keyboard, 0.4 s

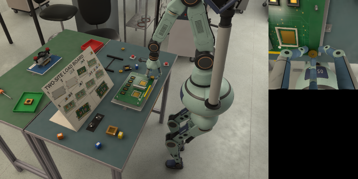R 128 940 1129, 0 100 0, 76 0 65, 34, tips 0 -25 146, 21 12 147, -22 13 146. Base. Camera 987, 0 68 73, 100 -1 0

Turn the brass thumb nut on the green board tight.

> r1 q51 x1
